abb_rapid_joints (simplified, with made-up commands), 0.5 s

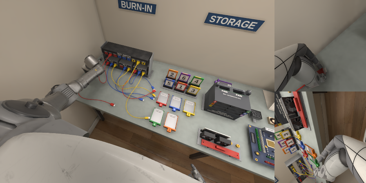R joints -53 13 3 121 105 -44 56, 230 -223 89, 62 72 31, 49 -4 -87, 9, tips 16 33 135, 16 68 135, 7 47 80, -11 44 71. L joints 24 40 -20 55 8 -69 91, 617 655 27, 4 0 -100, -18 -98 0, 2, tips 17 -40 133, 17 -71 135, 7 -47 72, -11 -45 63. Torso joints 912. Base. Head 22 55. Camera 120 28 755, 53 21 -82, 38 -93 0
T_ROB_R: MoveAbsJ [-53.0,12.6,3.1,121.3,104.6,-44.3,55.7], v10, fine, tool0;
T_ROB_R: g_MoveTo 8.6;
T_ROB_R: Set_thumb [15.6,32.6,134.5];
T_ROB_R: Set_index [16.4,68.2,135.3];
T_ROB_R: Set_middle [7.2,46.7,80.1];
T_ROB_R: Set_ring [-10.7,43.8,70.9];
T_ROB_L: MoveAbsJ [24.1,40.1,-19.9,55.5,8.4,-68.6,90.6], v10, fine, tool0;
T_ROB_L: g_MoveTo 2.5;
T_ROB_L: Set_thumb [17.0,-40.4,132.9];
T_ROB_L: Set_index [16.9,-71.0,135.5];
T_ROB_L: Set_middle [7.0,-47.2,71.6];
T_ROB_L: Set_ring [-11.2,-44.8,63.1];
Set_torso [911.5];
Set_base [0.0,0.0,0.0];
Set_head [22.0,54.9];

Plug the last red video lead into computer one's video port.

T_ROB_R: Set_thumb [15.4,32.4,133.9];
T_ROB_R: Set_index [16.4,68.0,135.3];
T_ROB_R: Set_middle [7.1,46.8,80.2];
T_ROB_R: Set_ring [-10.7,43.9,70.6];
T_ROB_L: MoveAbsJ [25.3,39.4,-20.5,52.8,8.2,-67.2,90.7], v30, fine, tool0;
T_ROB_L: g_MoveTo 0.0;
T_ROB_L: Set_thumb [18.9,-54.7,127.9];
T_ROB_L: Set_index [18.0,-58.2,132.3];
T_ROB_L: Set_middle [7.0,-48.1,67.7];
T_ROB_L: Set_ring [-11.2,-46.0,60.2];
Set_base [-0.2,0.0,0.0];
